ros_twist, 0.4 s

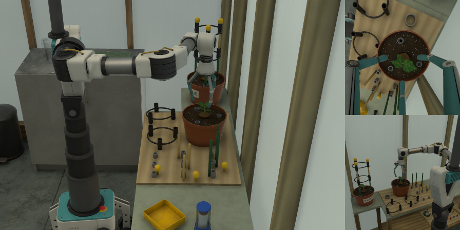R 613 -37 1027, 0 0 -100, 96 -28 0, 92, tips 0 -53 199, 46 26 200, -45 26 200. Base. Camera 255 -1845 2074, 10 85 -52, 99 -11 0

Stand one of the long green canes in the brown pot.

twist: {linear: {x: 0.013, y: -0.031, z: 0.031}, angular: {x: 0.00, y: 0.00, z: 0.06}}
gripper: {position: 0.077}
thumb: {thumb_x: 0.000, thumb_y: 0.025, thumb_z: 0.000}
index: {index_x: -0.021, index_y: -0.012, index_z: 0.000}
middle: {middle_x: 0.020, middle_y: -0.012, middle_z: 0.000}
cmd_vel: {linear: {x: 0.000, y: 0.000}, angular: {z: 0.000}}
